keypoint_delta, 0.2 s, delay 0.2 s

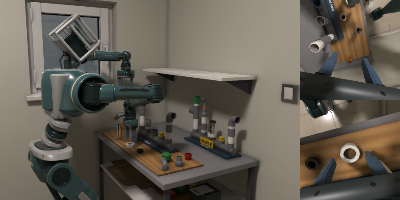R -113 505 1619, 0 100 0, -47 0 88, 70. L -155 231 1819, 0 100 0, -100 0 1, 57. Base. Camera 568, 0 17 99, 100 -1 0

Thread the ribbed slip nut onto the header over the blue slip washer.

R500508499500500501500500501 L500500500 B500500500
